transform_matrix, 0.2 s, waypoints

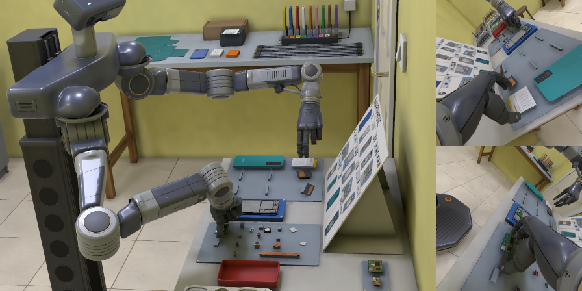R 392 -149 5, 0 2 -100, -3 100 2, 32, tips 15 14 108, 15 80 109, 6 43 74, -10 41 66, -21 39 60. L 591 258 58, 0 -3 -100, 5 100 -3, 65, tips 15 -7 124, 24 -87 126, 6 -87 125, -10 -41 66, -22 -39 60. Base. Camera 700 -1602 895, -19 90 -40, 98 17 -8
right matrix: -1.000 -0.026 0.001 0.392 -0.026 1.000 0.015 -0.149 -0.002 0.015 -1.000 0.005; gripper: 0.032; thumb: 0.015 0.014 0.108; index: 0.015 0.080 0.109; middle: 0.006 0.043 0.074; ring: -0.010 0.041 0.066; little: -0.021 0.039 0.060
left matrix: -0.999 0.049 -0.003 0.591 0.049 0.999 -0.025 0.258 0.002 -0.025 -1.000 0.058; gripper: 0.065; thumb: 0.015 -0.007 0.124; index: 0.024 -0.087 0.126; middle: 0.006 -0.087 0.125; ring: -0.010 -0.041 0.066; little: -0.022 -0.039 0.060
base: 0.000 0.000 0.000

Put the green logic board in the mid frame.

right matrix: -1.000 -0.025 0.002 0.392 -0.025 1.000 0.015 -0.150 -0.002 0.015 -1.000 0.004; little: -0.022 0.039 0.059
left gripper: 0.066; thumb: 0.015 -0.006 0.124; middle: 0.006 -0.088 0.125; little: -0.021 -0.039 0.060
